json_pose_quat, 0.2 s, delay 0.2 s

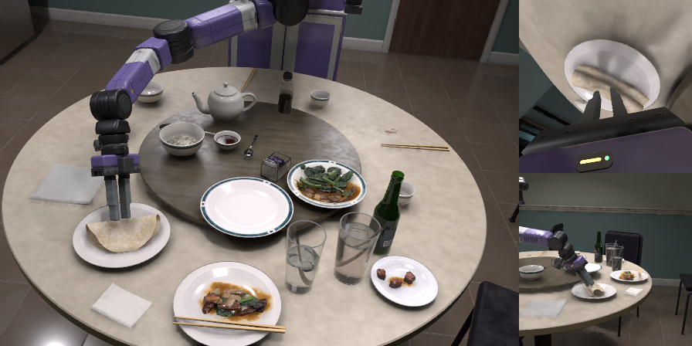R 1011 -326 25, 54 18 -82, -77 50 -40, 22. Camera 1874 44 822, -81 -4 -59, -10 99 6
{"arm": {"position": [1.011, -0.326, 0.025], "rotation": [0.289, -0.497, 0.815, -0.067], "gripper": 0.022}}

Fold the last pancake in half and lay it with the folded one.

{"arm": {"position": [1.017, -0.324, 0.018], "rotation": [0.212, -0.215, 0.953, 0.034], "gripper": 0.082}}
